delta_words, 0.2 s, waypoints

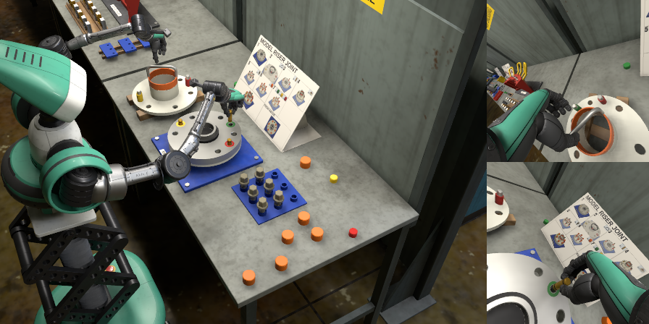R -57 1244 1545, 4 100 5, 51 -6 86, 7, tips 15 36 125, 24 58 125, 7 57 126, -10 43 56, -22 41 51. L -348 1172 1820, 0 100 0, -26 0 -97, 45, tips 15 -17 125, 21 -77 126, 4 -77 125, -12 -77 121, -28 -79 109. Base. Camera 2220, 0 70 72, 100 1 0

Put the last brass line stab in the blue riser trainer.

R right 1 down 4 close 7t500518494i498491497m499491495r500500500l501499501 L down 4 open 1t500500500i500500500m500501500r500500500l500500500 B500500500
